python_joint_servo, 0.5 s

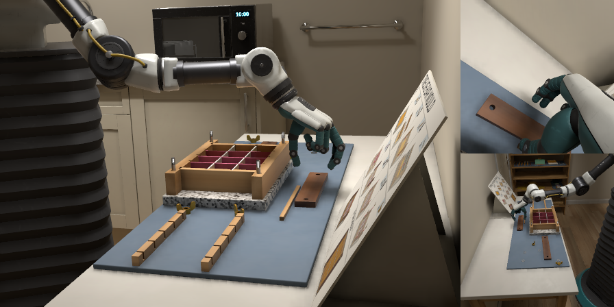R joints 28 27 60 11 -55 21, 552 -511 67, 0 1 -100, 86 -50 0, 56, tips 15 11 124, 24 82 125, 6 82 125, -10 40 66, -22 39 59. Torso joints 454. Base. Camera 104 -1627 387, 23 94 -24, 97 -25 -4
arm.servo_j([0.482, 0.467, 1.044, 0.194, -0.962, 0.368])
arm.gripper.move(0.056)
arm.move_thumb(0.015, 0.011, 0.124)
arm.move_index(0.024, 0.082, 0.125)
arm.move_middle(0.006, 0.082, 0.125)
arm.move_ring(-0.010, 0.040, 0.066)
arm.move_little(-0.022, 0.039, 0.059)
torso.move(0.454)
base.move(0.000, 0.000, 0.000)

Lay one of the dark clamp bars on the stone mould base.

arm.servo_j([0.485, 0.456, 1.009, 0.184, -0.927, 0.364])
arm.gripper.move(0.048)
arm.move_thumb(0.015, 0.017, 0.124)
arm.move_index(0.024, 0.078, 0.125)
arm.move_middle(0.006, 0.078, 0.125)
arm.move_little(-0.021, 0.039, 0.059)
